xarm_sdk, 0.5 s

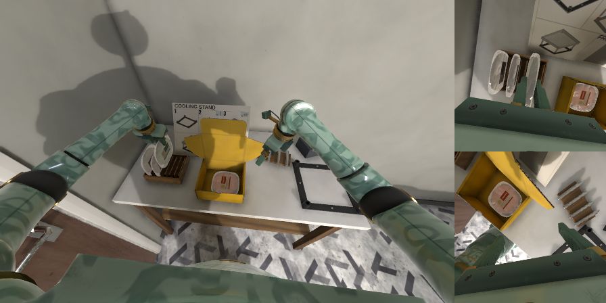R 507 -110 250, 14 19 -97, 82 -57 0, 110. L 554 352 215, 30 0 -95, -1 -100 0, 15. Base. Head 6 49. Camera 104 8 702, 66 7 -75, 10 -99 0
right.set_servo_cartesian([506.6, -109.9, 249.5, 179.8, -13.5, 55.1])
right.set_gripper_position(850)
left.set_servo_cartesian([554.2, 352.0, 215.4, -179.8, -17.5, -0.8])
left.set_gripper_position(113)
base.move(0.0, 0.0, 0.0)
head.move(5.7, 48.7)

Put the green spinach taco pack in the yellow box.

right.set_servo_cartesian([506.4, -110.0, 249.6, 179.8, -13.5, 55.1])
left.set_servo_cartesian([515.9, 310.4, 226.3, -187.6, -17.6, 2.1])
left.set_gripper_position(0)
base.move(-0.2, -0.1, 0.0)
head.move(5.6, 48.6)
